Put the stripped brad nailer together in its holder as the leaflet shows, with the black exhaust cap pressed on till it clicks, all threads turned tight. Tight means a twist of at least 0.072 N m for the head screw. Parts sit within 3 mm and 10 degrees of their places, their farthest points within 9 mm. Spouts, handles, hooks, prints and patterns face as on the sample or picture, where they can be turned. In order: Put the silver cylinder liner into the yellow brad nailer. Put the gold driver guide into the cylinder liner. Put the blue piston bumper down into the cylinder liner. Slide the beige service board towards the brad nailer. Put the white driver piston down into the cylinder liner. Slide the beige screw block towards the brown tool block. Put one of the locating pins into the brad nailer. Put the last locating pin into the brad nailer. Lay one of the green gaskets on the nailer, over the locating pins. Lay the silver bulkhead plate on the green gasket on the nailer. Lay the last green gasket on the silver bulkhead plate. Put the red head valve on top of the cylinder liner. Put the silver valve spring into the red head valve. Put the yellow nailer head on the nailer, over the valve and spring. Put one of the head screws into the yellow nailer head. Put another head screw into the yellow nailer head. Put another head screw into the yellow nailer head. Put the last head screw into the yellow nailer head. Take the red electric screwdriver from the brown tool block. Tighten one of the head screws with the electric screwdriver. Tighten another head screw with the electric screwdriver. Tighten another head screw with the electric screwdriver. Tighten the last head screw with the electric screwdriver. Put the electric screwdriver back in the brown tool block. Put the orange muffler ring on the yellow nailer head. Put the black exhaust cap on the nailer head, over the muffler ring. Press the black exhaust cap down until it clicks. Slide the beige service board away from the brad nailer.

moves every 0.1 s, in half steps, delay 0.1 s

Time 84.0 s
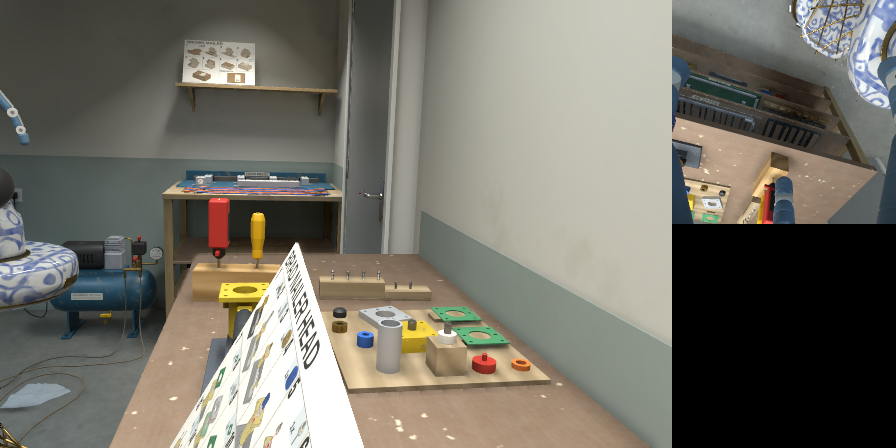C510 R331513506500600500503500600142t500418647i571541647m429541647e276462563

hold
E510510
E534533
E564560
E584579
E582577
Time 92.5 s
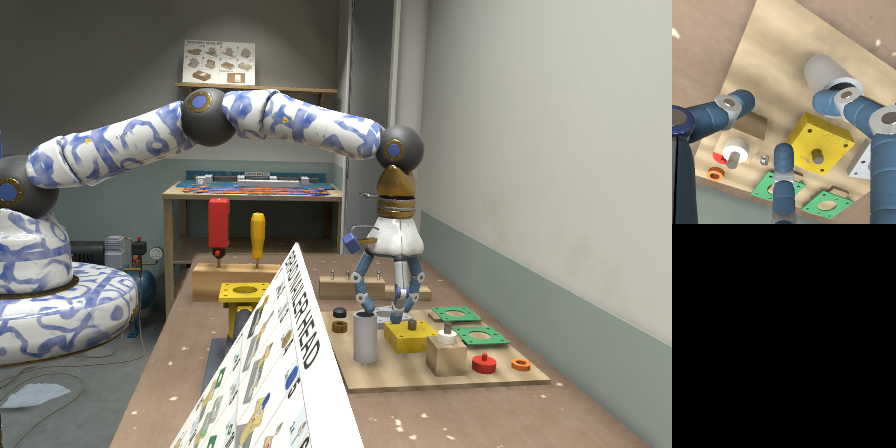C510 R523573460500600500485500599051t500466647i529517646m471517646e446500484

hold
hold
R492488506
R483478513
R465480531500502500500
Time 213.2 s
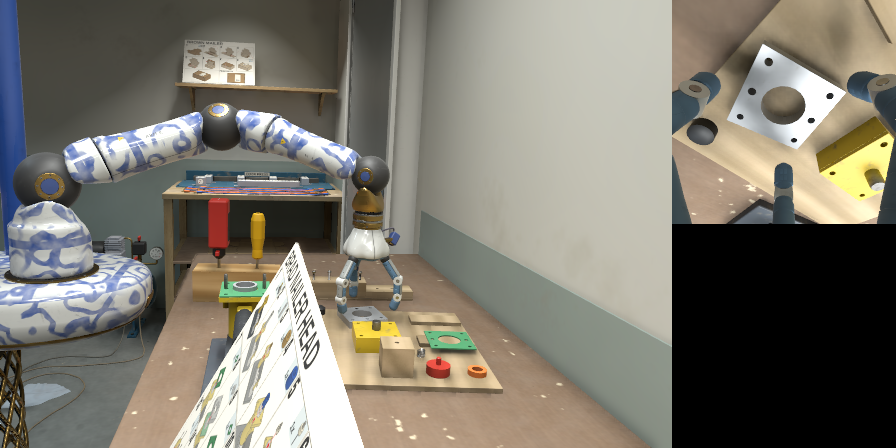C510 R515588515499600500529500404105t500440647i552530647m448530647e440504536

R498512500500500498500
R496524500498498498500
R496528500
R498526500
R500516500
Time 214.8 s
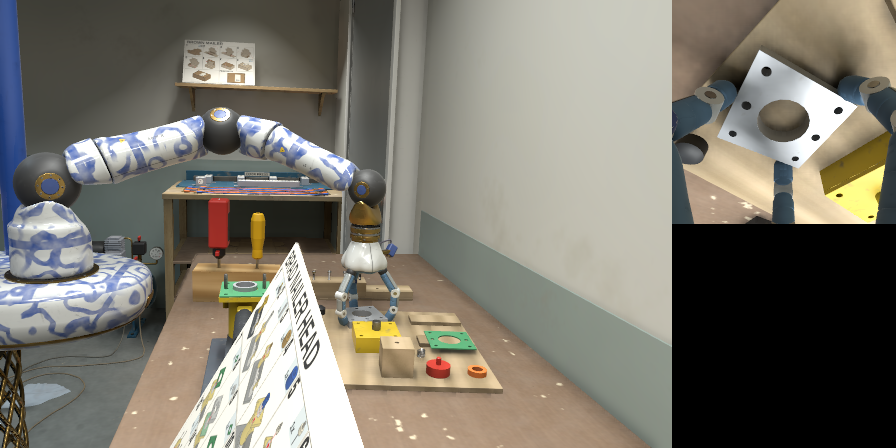C510 R514594514500600499530499405087t500451647i546525647m454525647e440507537

Rt500530492i454476482m546476482
Ri455478482
Rt500524494i455482483m545483483
R500496498t500519495i459486486m541486486
R498484498t500516496i461488488m539488488
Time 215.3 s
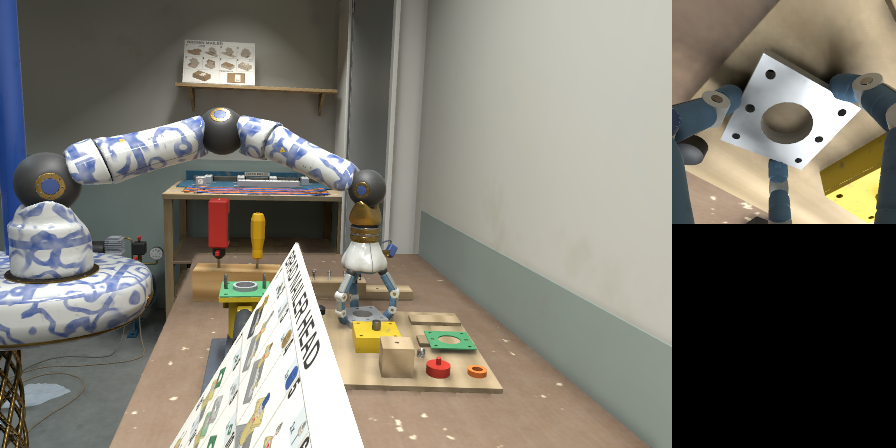C510 R514594514500600499530499405077t500458645i545520646m456519646e440507537

R496468496502496500500t500514497i463490490m537490490
R484444487500484500500t500513498i465491491m536491491
R471428473500472500500t500512498m535492491
R454420458500458500500t500511498i466492491e466428497
R440424444500448500500t500510498i466492492m534492491
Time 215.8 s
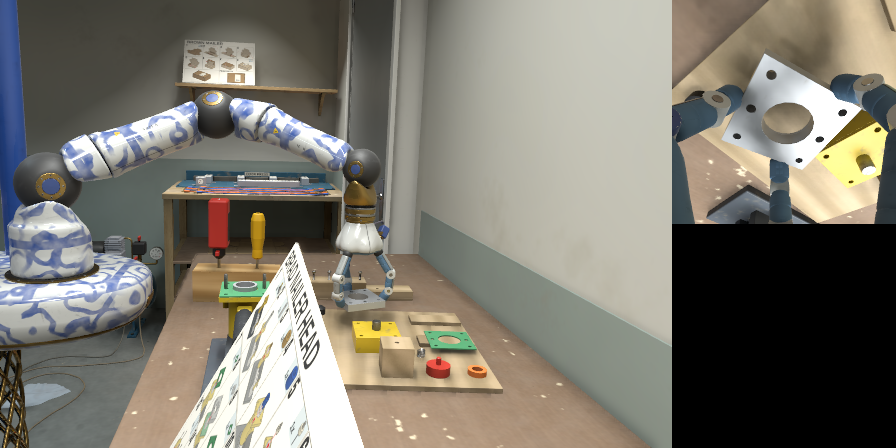C510 R510582511500600500543500410078t500458646i545520646m456520646e437499536

R432434435498442500500t500509498
R427440433498438502500i466493492
R425446431498434502500m534493492
R423448429498432502500t500508499i465492492
R423450427498432502500i465492492e450434458
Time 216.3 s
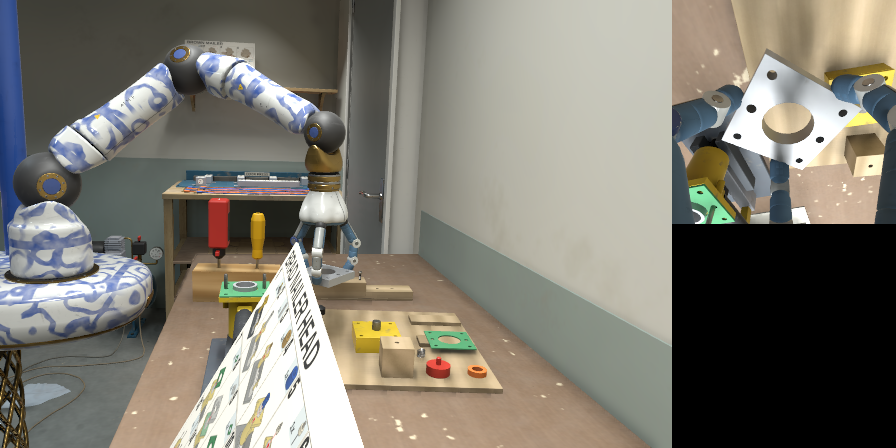C510 R492567495501600500584499445078t500458646i545521646m456521646e425477531

R423450427498434504500
R423450429498438504500i465493492
R421452429498442502500t500507499m535494492
R423458429500450502500i466494492
R430468435500460502500t500506499m534494492
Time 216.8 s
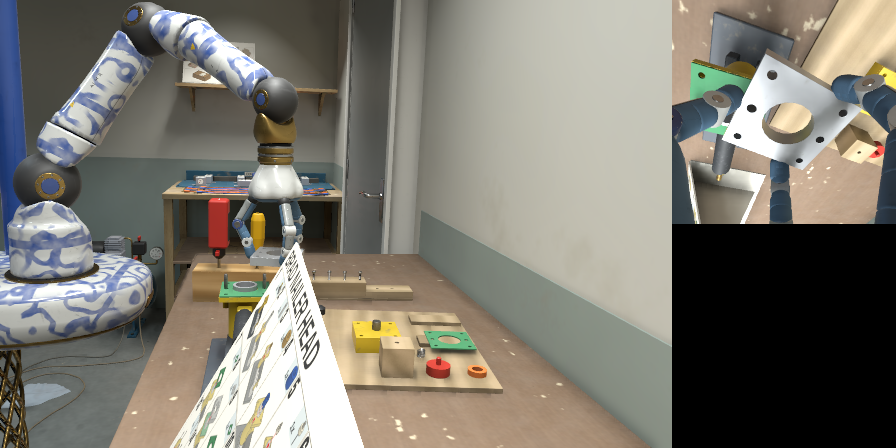C510 R472554477502600500600498498078t500458646i545521646m456521647e410461518

R450488452498474502500m534494492
R469504471498488502500t500505499i466495493m534495492
R486508487
Rt500504499
Ri465494492m535495491
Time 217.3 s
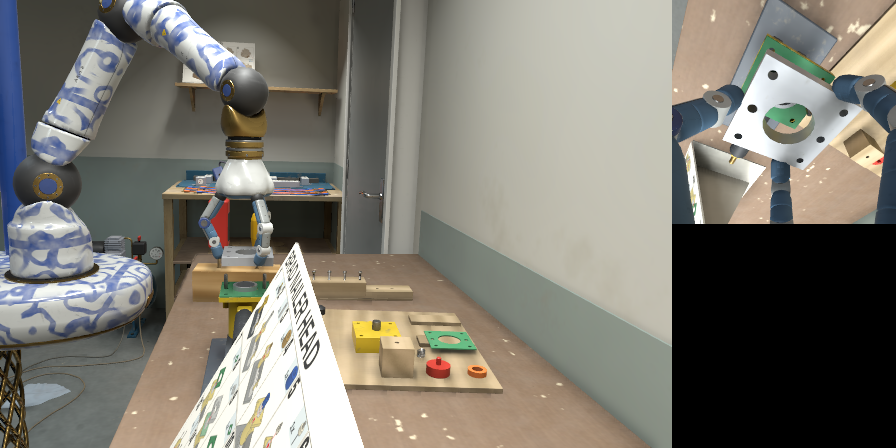C510 R463553468501600500599499514079t500458646i545522647m456522647e402456511

Rt500505499i463494491m536494491
R500500500i462493490m537493490
R498510498m537494490
R494520498502500498500i463494491
R494522498t500504499
R496518500i463495491
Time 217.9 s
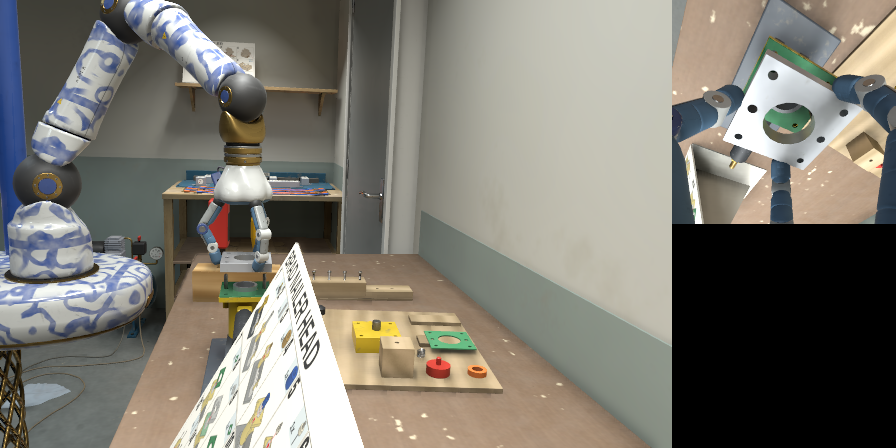C510 R462556468501600500599499514079t500458646i545522647m456522647e403456511

R498512500m537495491
R500506500
R500502498i462495491m538495490
R500502498e506504506
R500504500t500503500i461495490
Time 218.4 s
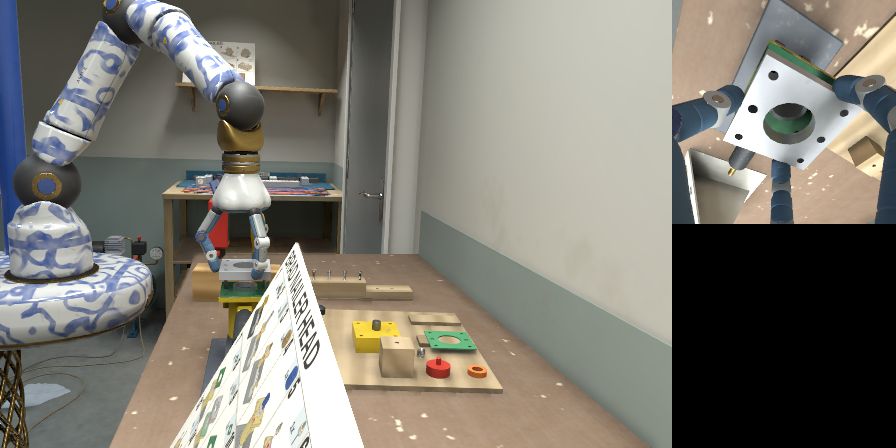C510 R462559467501600500599499514079t500458646i545523647m456522647e405457511

R500504502
hold
hold
Rt500502499i462495490m538495490
hold
R500500500i463496491m537495491
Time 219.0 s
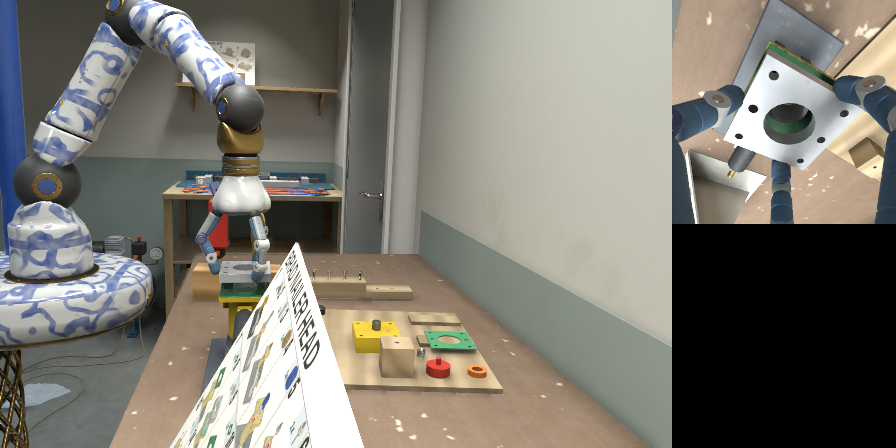C510 R462559468501600500599499514079t500458646i545523647m456522647e405457512

R500508500i462495490m538495490
R500516500t500504500i459494489m540494489
R500522500500500502500i458493488m542493488
R500522502i459494489m541494488
R500516500t500503500m540494489
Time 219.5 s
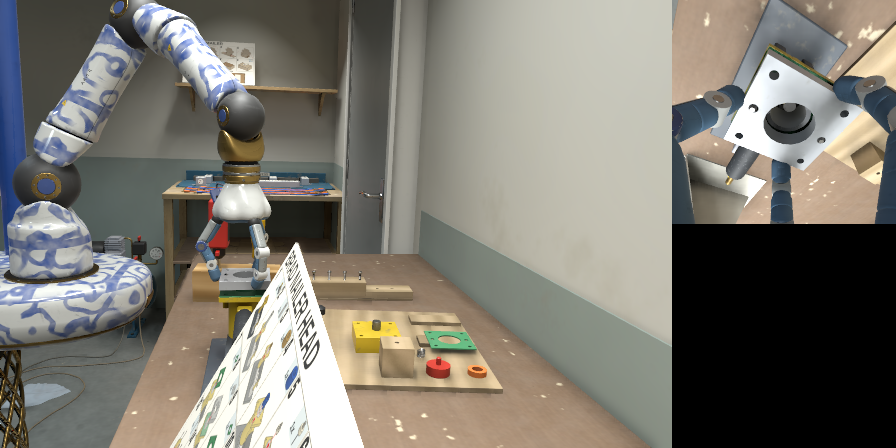C510 R462563468500600500599500514079t500458646i545523647m456522647e407458512

R500510500t500502500i461495490m539495490
R500506500i462495490m538495490
Ri463495491m537495491
Rt500501499
Ri464496491m536496491
Rt500501500i473492495m527493495
R498502500t500501500i491498499m509498499
R496502500t500500501i500501500m500501500
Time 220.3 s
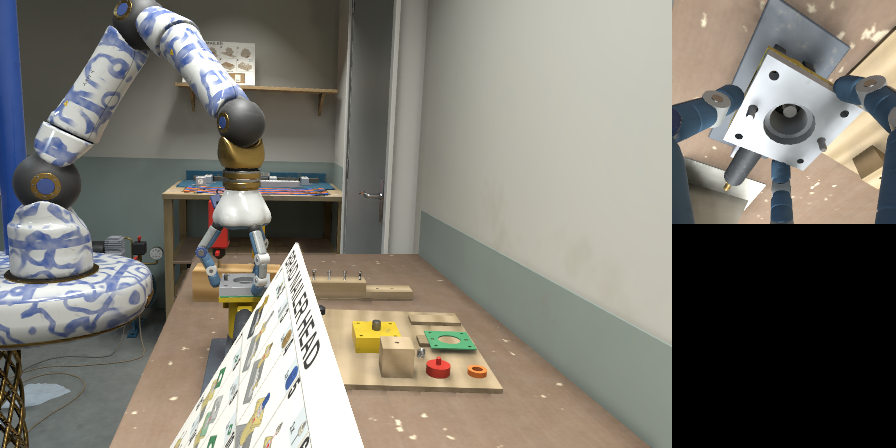C510 R462565468501600500599499514079t500458646i545523647m455522647e409459512

Rt500499500i501501500m499501500
Rt500498500i501501500m499501500
Rt500497500i501501500m499501500
Rt500492500i504503500m496503500
Rt500485500i509508500m491508500
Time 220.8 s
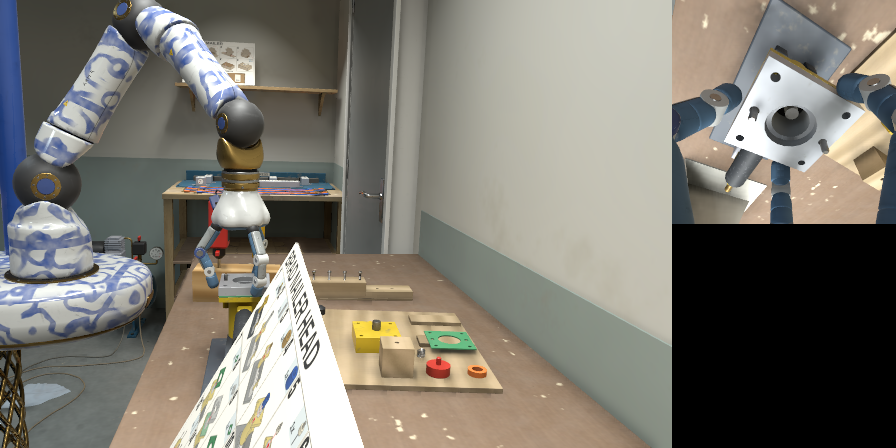C510 R461565468501600500599499514085t500455646i548524646m453523646e408459512

R500500500t500481500i512510500m488510500
Rt500481500i514510500m486511500
Rt500483500i515509500m486510500
Rt500485500i512507500m488508500
Rt500490500i506504500m494504500
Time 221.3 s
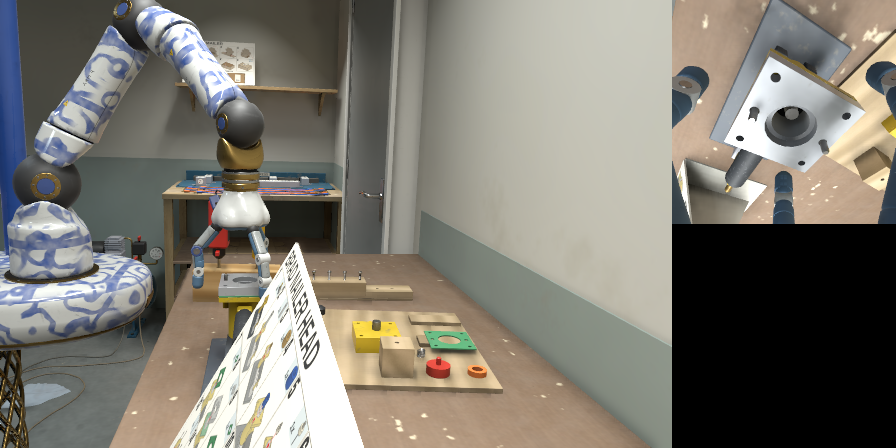C510 R461565468500600500599500514133t500429647i567538647m434538647e408459512

Ri500501500m499500500
Ri498499500
R500494500t500511500i496498500m503498500
R500478500t500514500i493496500m507496500
R506458500500506498500t500511500i490494500m510495500
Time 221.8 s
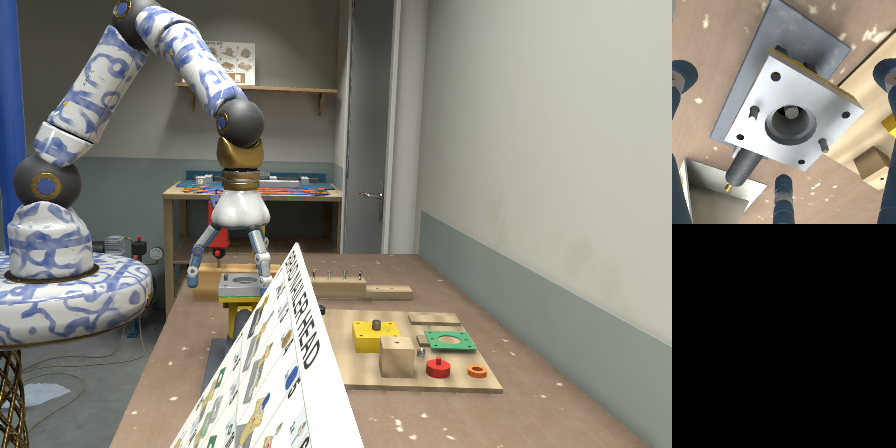C510 R461564468500600500599500514136t500427647i567539647m433538647e408459512

R522440497500524496500t500506500i490495500m510495500
R544440494502542494500t500503500i491495500m509495500
R568464493502556492500t500503500i497498500m503498500
R580492489502564490500t500503500i497498500m503498500e559538518
R580510489504566490500t500496500i498499500m502499500e565544519
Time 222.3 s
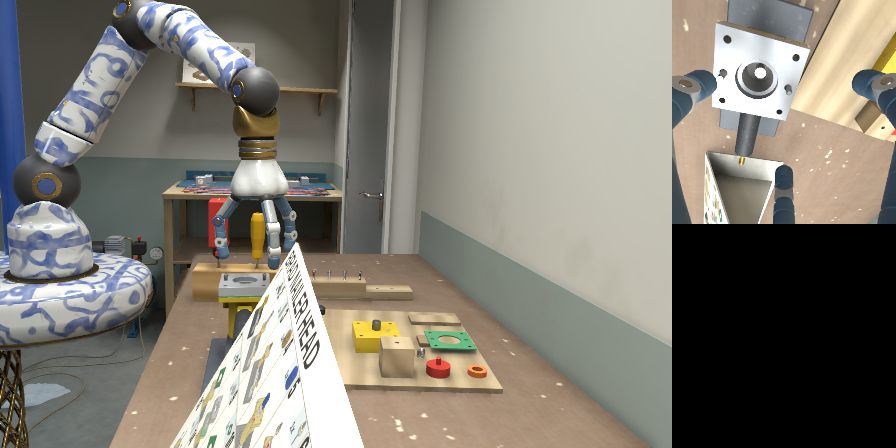C510 R472553466505600500598495482111t500437647i555532647m445532647e408459513

R576518493506566488500t500508501i482490500m518490500e560544512
R572520497506566488500t500500499i498499500m502499500
R570520501508566488500t500508500i491495500m508495500
R566520505508566488500t500498499i507504499m493504499
R564522507511566486500t500499500
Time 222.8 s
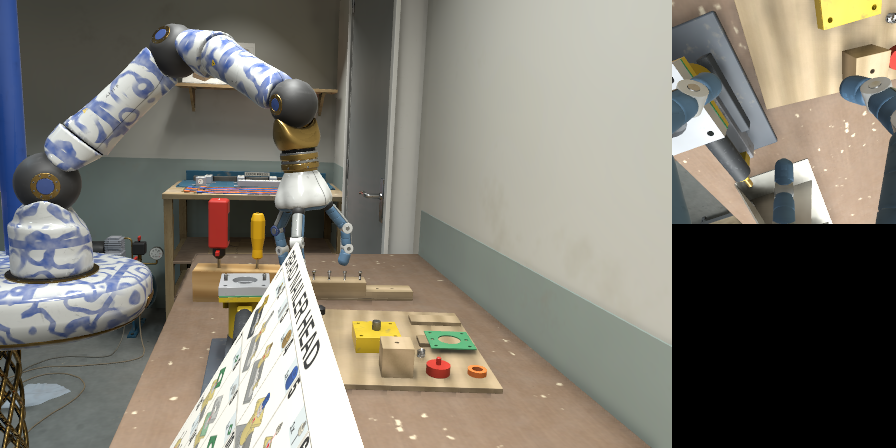C510 R491557465513599500570491429095t500442647i546527647m453527647e423470516

R562520510511566486500
R562520512512566488500e534540513
R561520514514566489500e532542513
R559518514516564489500e528540509
R557518516517564487500
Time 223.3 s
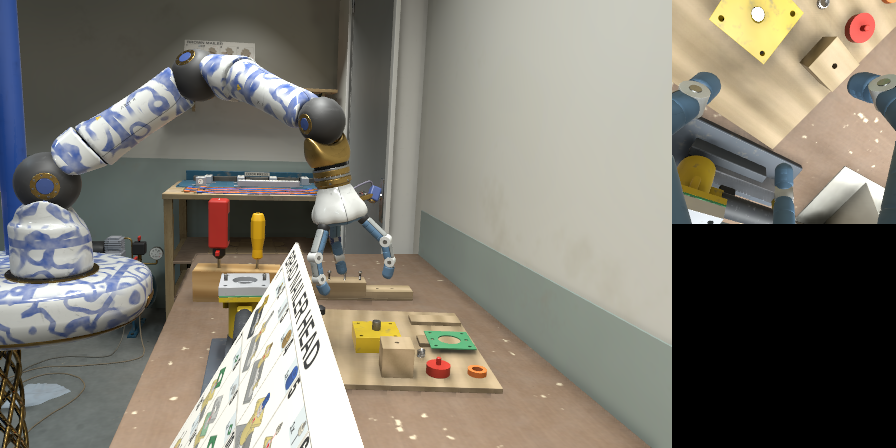C510 R509562469523597500512497401105t500440647i552530646m448530646e434483519

R557518516517564487500
R559518518518564489500
R559518520520562489500
R559518520520562489500
R559518522523564487500
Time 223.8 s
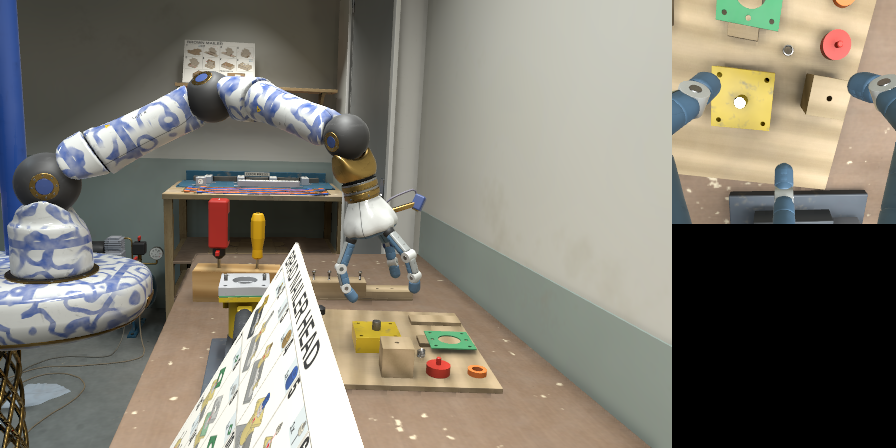C510 R523567473531595500462512408105t500440647i552530646m448530646e438490520

R561520524523562487500e522544505
R561520524524560489500
R563522524524560489500
R567524527526562489500
R569528527528560489500
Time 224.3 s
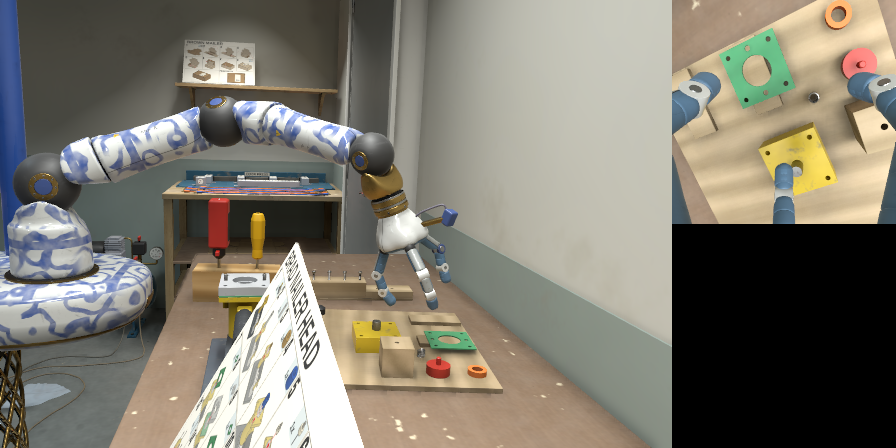C510 R539572479539592500422533447105t500440647i552530646m448530646e444502520

R573536529529558487500
R571546527529556487500
R561550524524546491500
R539546516514528495500
R518536507506512496500
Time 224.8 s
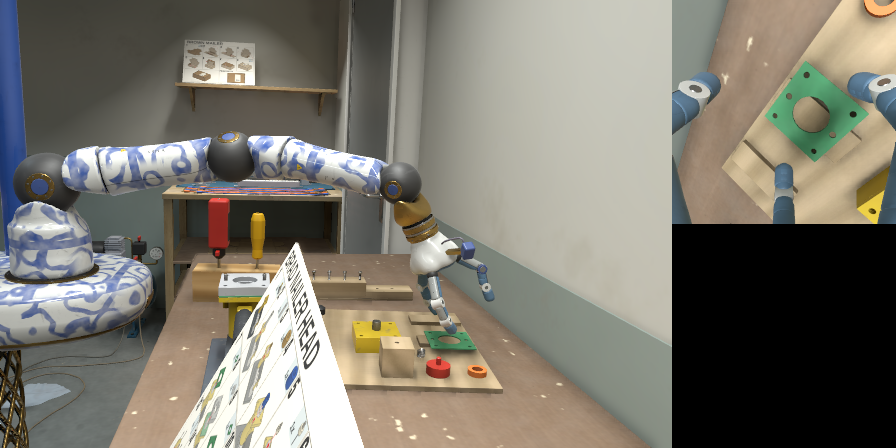C510 R557582486546589500411546496105t500440647i552530646m448530646e450518512

R506518502502504496500
hold
hold
hold
hold
R500510498
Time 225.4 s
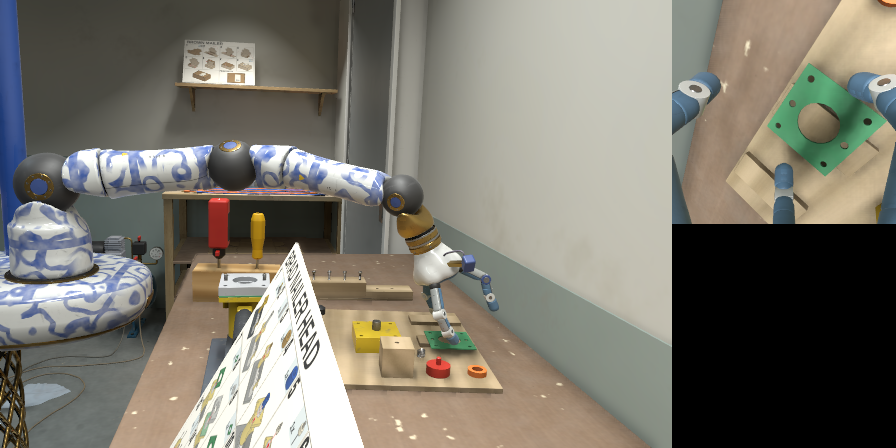C510 R558586486548588500412548500105t500440647i552530646m448530646e451522511

R502522498
R502526498500500502500
R500522498
hold
hold
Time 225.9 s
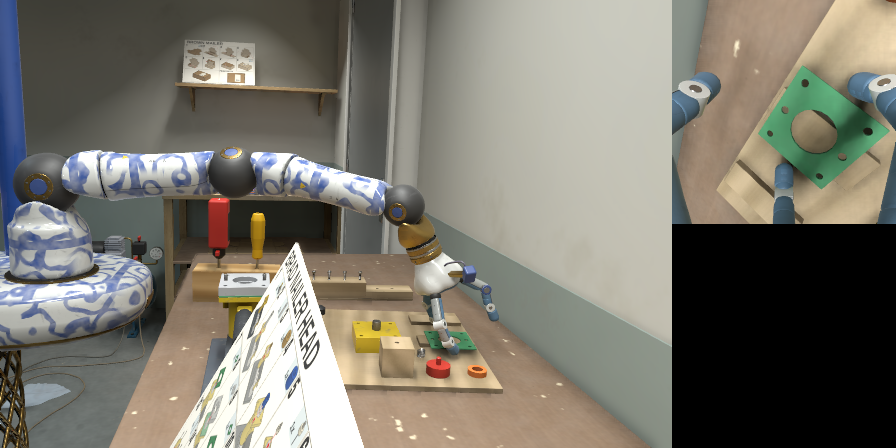C510 R558591486547588500412547500105t500440647i552530646m448530646e451525509

R500500500
hold
Rt500505500i497498500m503498500
R500502500t500508500i495497500m505497500
R500504500t500506500
R500504500i495497500m505497500
Ri496497500m505498500
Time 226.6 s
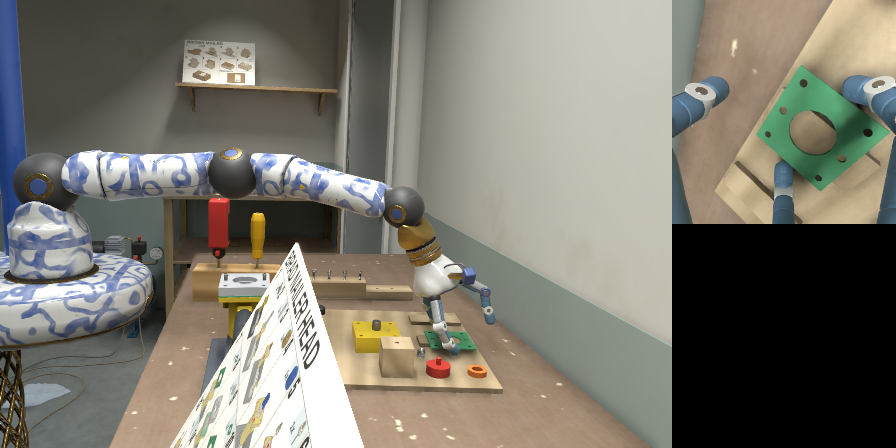C510 R558591486547588500412547500094t500446647i547527646m451528646e451526509

Ri497498500m505498500
Rt500501500
Rt500502500i500500501m501500501
Rt500499500i497499501m503499501
Rt500504500i491496500m509496501
R500498500t500509499i485492498m516492499
R496486500t500513498i481490496m521489497
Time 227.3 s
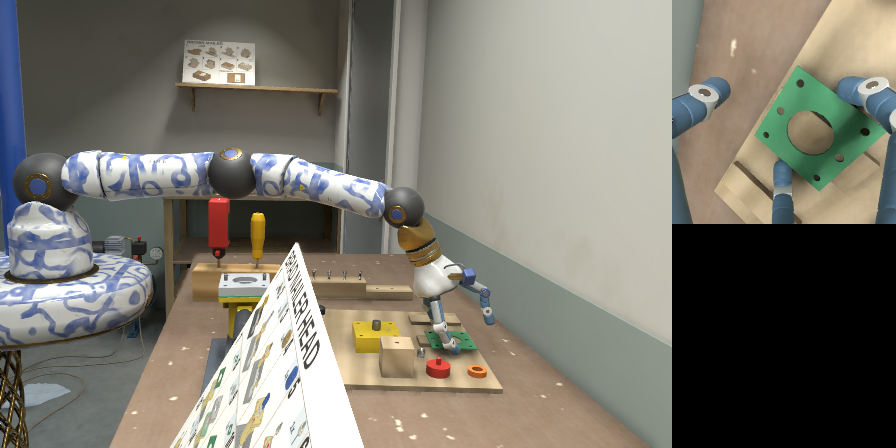C510 R558591486547588500412547500090t500447647i545525647m452526647e451526509

R490468498t500499500i500502500m503501500
R466448493i502505500e484444549
R439436486500498498500i502506500m499506500e475416569
R413436483500496500500t500497500i501504500m499504500
R399442478500496502500m500502500
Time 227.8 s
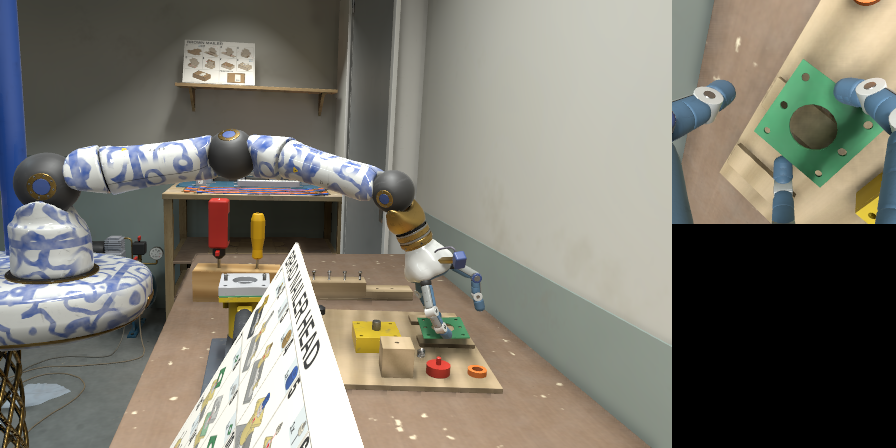C510 R552582484548588500412548499085t500450647i544525647m456525647e448514518

R393448478500496502500i500501500m499500500
R391452478500494502500i500499500m500499500e447412534
R389456478498494502500
R391456476498494502500
R391456478500494502500
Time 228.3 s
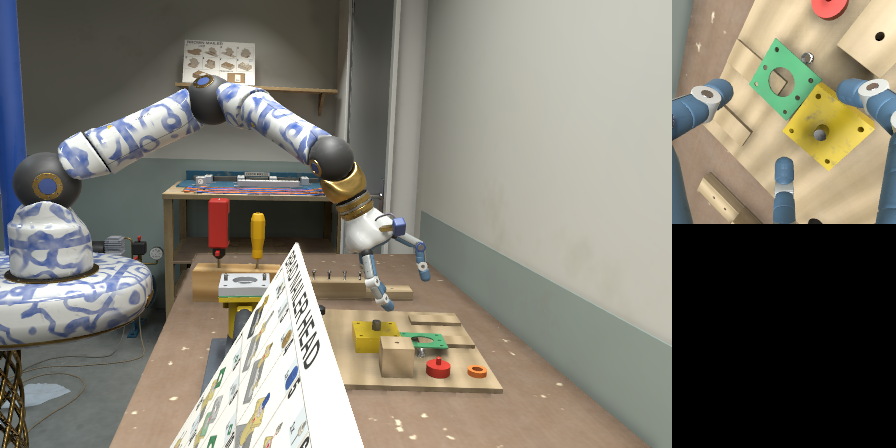C510 R524569479548588503413548495087t500449647i545526647m456526647e435489528

R389454476500494504500e440430502
R389456476500494504500e436434499
R391456478e432436493
R389456476500496502500e426436489
R389456476500494502500e423440485
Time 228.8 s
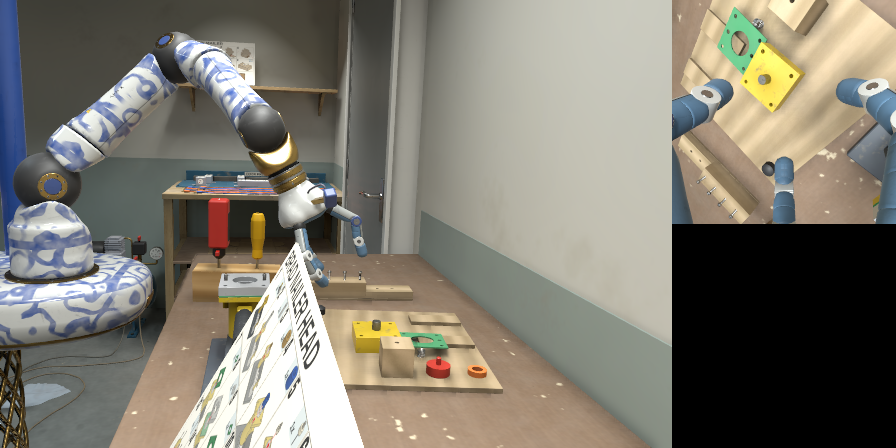C510 R496558474548588505413548491087t500449647i545526647m456526647e418470528

R393464476e425448483
R401472478500496502500
R427492485
R454508490
R482510493
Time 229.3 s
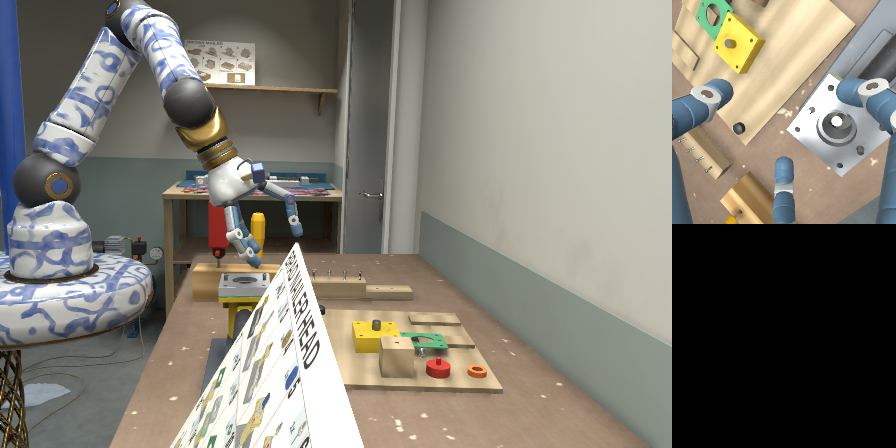C510 R469551469548588507413548488087t500449647i545526647m456526647e399457523

R494504496
hold
hold
R510490502t500497500i502501500m498501500
R524484505t500492500i506503500m493504500
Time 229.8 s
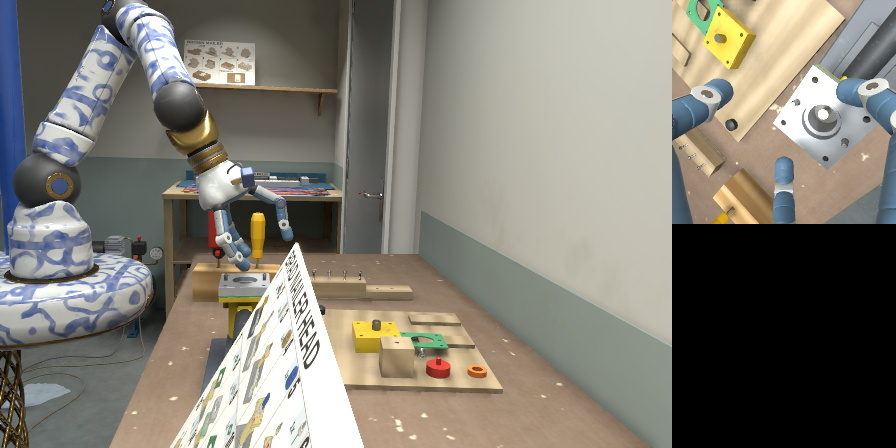C510 R468552469547588507413548488087t500449647i545526647m456526647e399457523

R550492512498502502500
R577506517498504504500
R597520522498506506500m498501500e575550529
R605526522498506506500e581560529
R605530524498506504500e577566525
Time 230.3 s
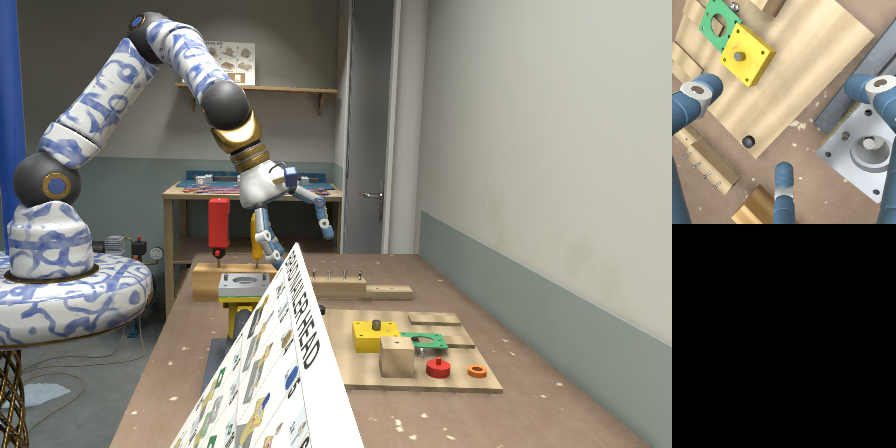C510 R488554473543590504410543490101t500441647i550529647m449530647e413467529

R605532524496508504500
R605534524496508504500
R605534524496508504500
R605534524496508504500
R605532524496508504500
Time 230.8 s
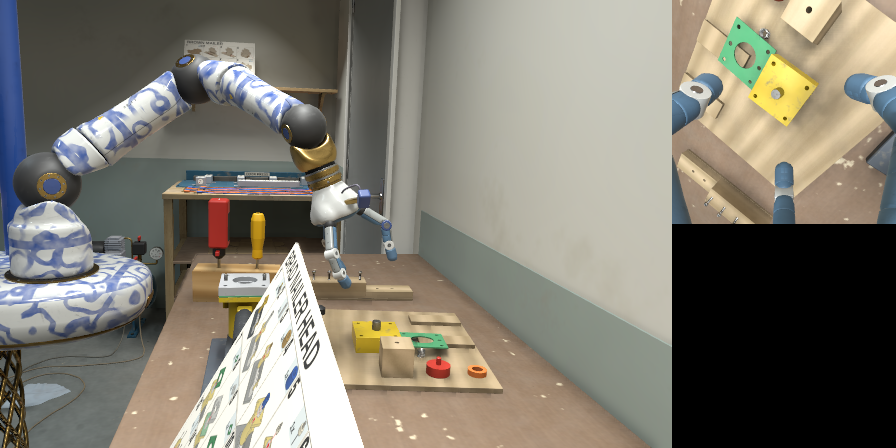C510 R512562478538592498408538495101t500441647i550529647m449530647e428482532

R605534524496508504500e559588486
R603538524496508504500
R597542524496506502500
R585540519498504500500
R557538514
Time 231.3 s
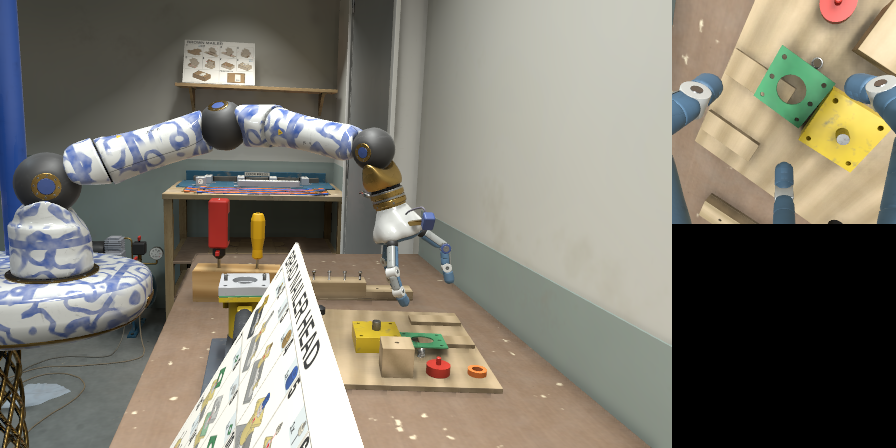C510 R540572483533594492406533500101t500441647i550529647m449530647e445508523

R532534507500502498500
R518530503
R514532499
R514532497
R512532496
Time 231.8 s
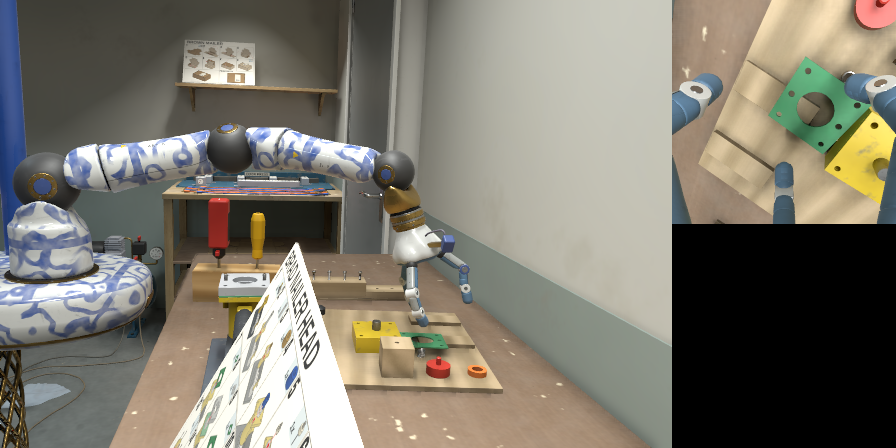C510 R545581484533594491406533501101t500441647i550529647m449530647e449516518

R508520498
hold
hold
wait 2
R504508498
R508520496
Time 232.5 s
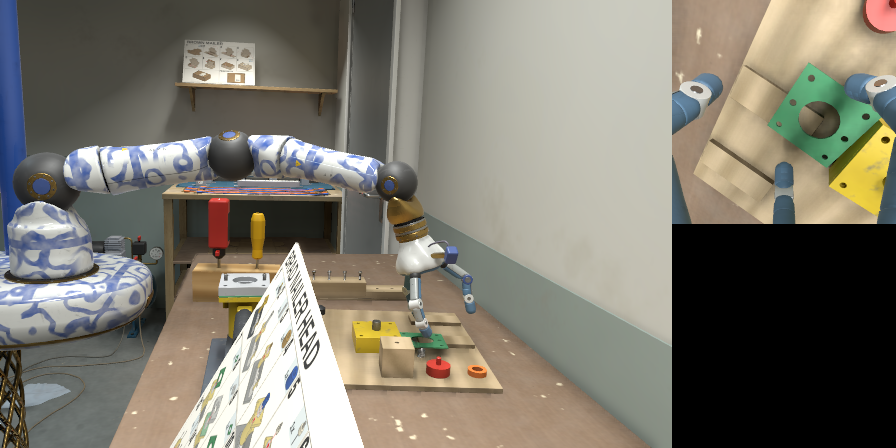C510 R547584484533594491406534501101t500441647i550529647m449530647e449518517

R510530494
R510530496
R508524498
R506518498
R504510498
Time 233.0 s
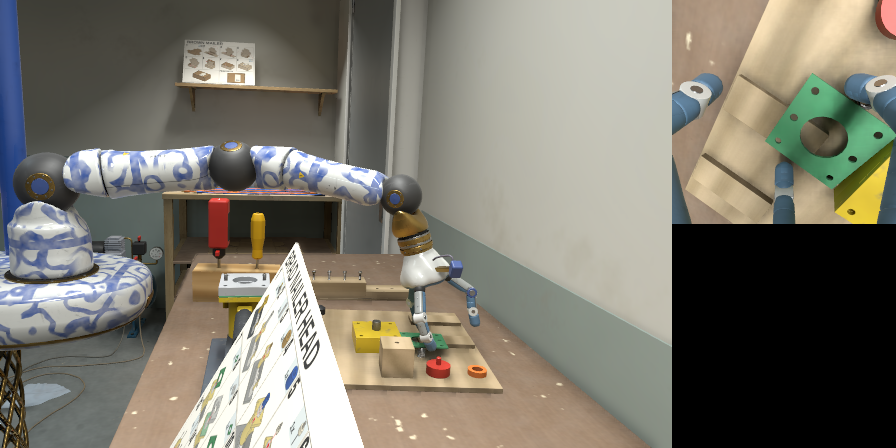C510 R549590483533594491406534501101t500441647i550529647m449530647e451523513

hold
hold
Rt500504500i498499500m503498500
Rt500506500i496498500m505497500
hold
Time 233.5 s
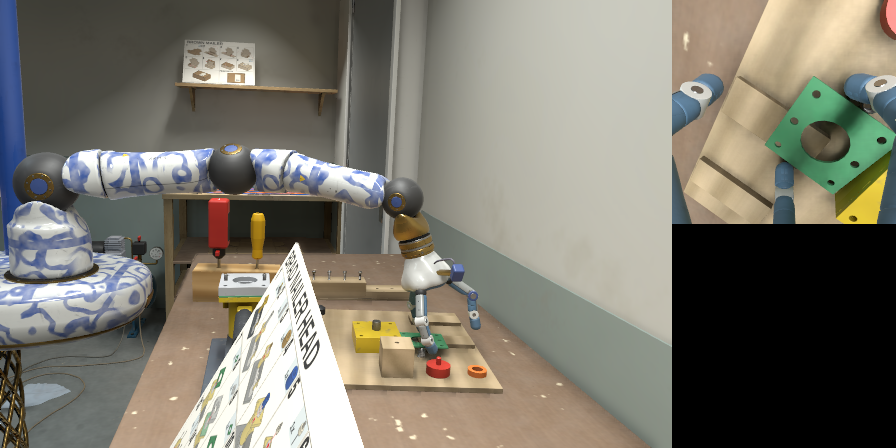C510 R549591483533594492406533501100t500443647i550529647m449530646e451524511

Ri496497500
Ri497498500m505496501
Rm505497501
Rt500501500
Rt500499500i498499500m503499500
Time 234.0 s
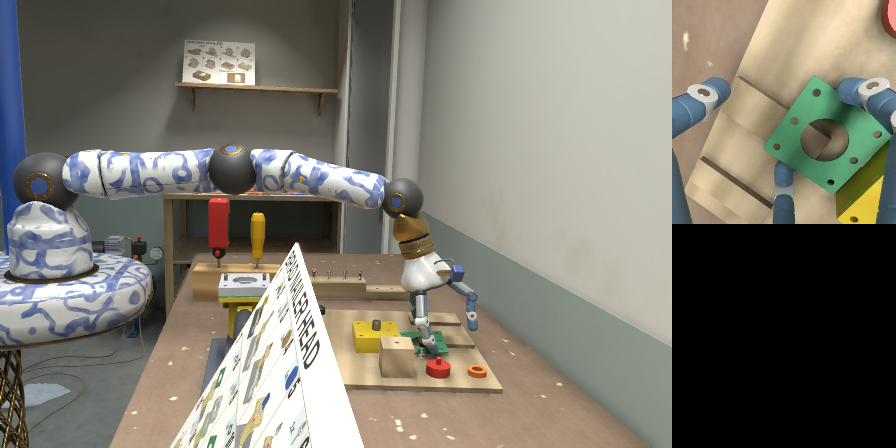C510 R549591483533594492406534501091t500447647i545526647m452528646e451524511

Rt500505500i491495500m509495500
Rt500510499i485492498m516491499
Rt500515499i482490497m520489498
R500494500t500498500i506504500m499501500
R500488496m496504501
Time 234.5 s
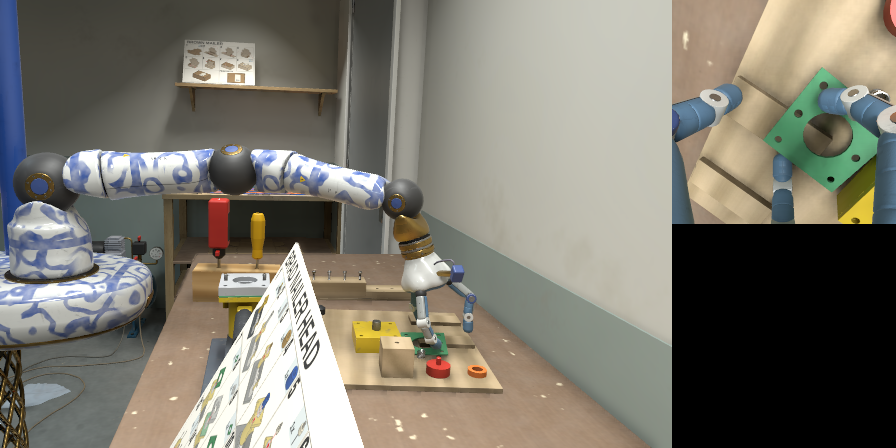C510 R549591483534594492406534501064t500459646i530518645m461520646e451524512

R500484496m493507501
R500478500t500496500m494506500
R500474502i502501500m498501500
R500474500m500499500
R500474500
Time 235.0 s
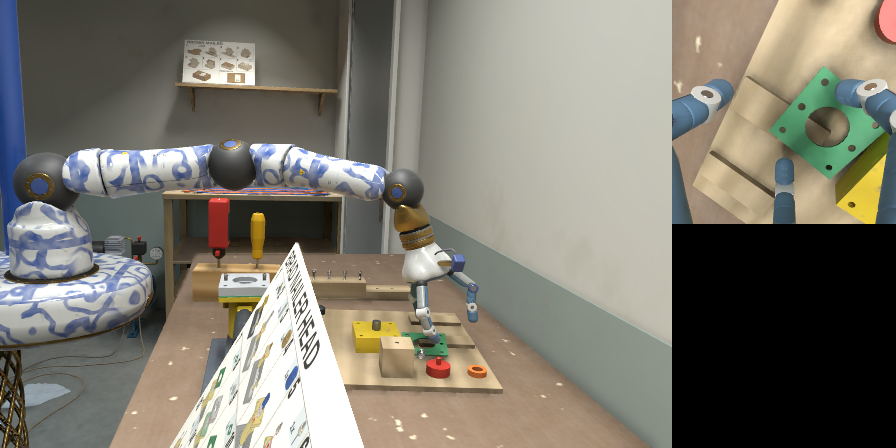C510 R549586483534594491406534501087t500449646i544525646m454526647e451521512

R500474500
R500476500m501500500
R500478500
R500486500
hold
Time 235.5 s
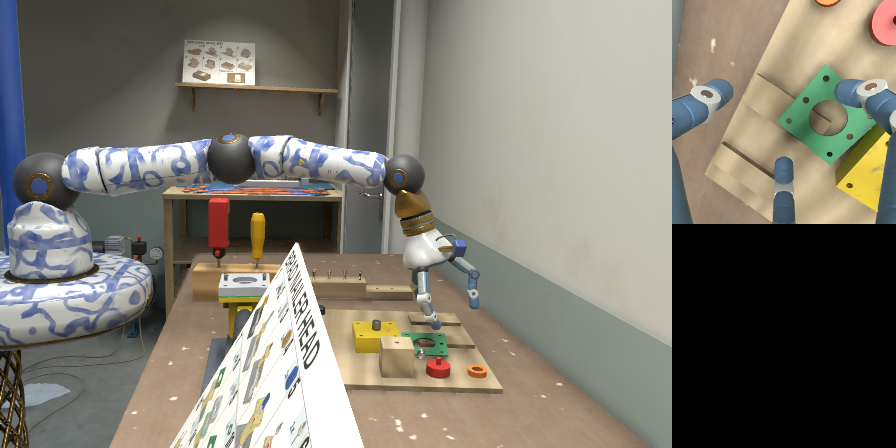C510 R550580483534594491406534501086t500449646i544525646m455526647e450519511

hold
hold
R498506512504500500500
R493514524510500498500e497500524
R491518538514498497500
R490522542516498495500
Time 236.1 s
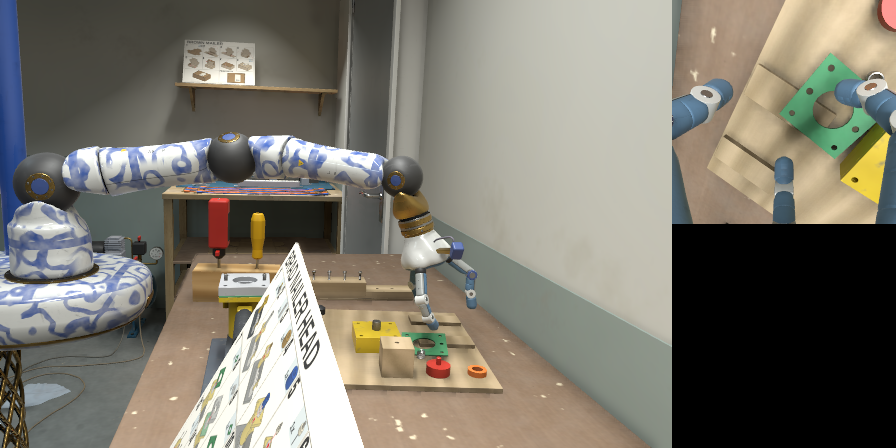C510 R548583487535594497406535503086t500449646i544525646m455526647e450518515

R491526536516498495500
R493528524512500496500
R498524512506500498500
R500518504
R504510504
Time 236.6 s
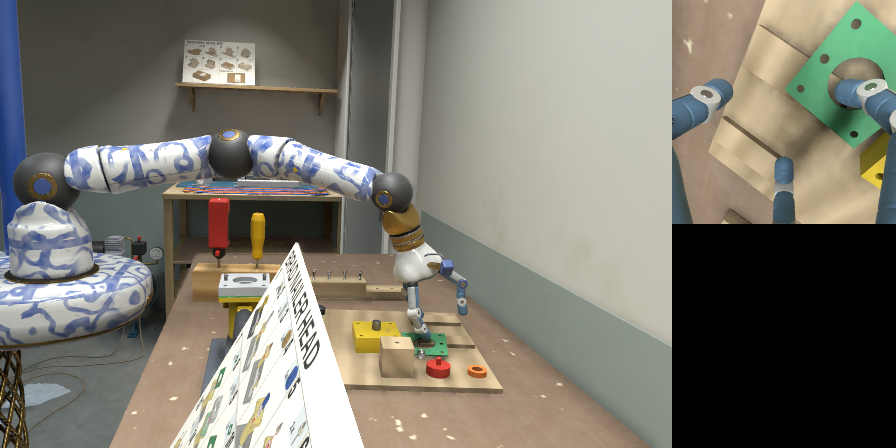C510 R547588493537593505407537505086t500449646i544525646m455526647e449517519

R510502512
R513500515
R513500515
R513500515
R513498517
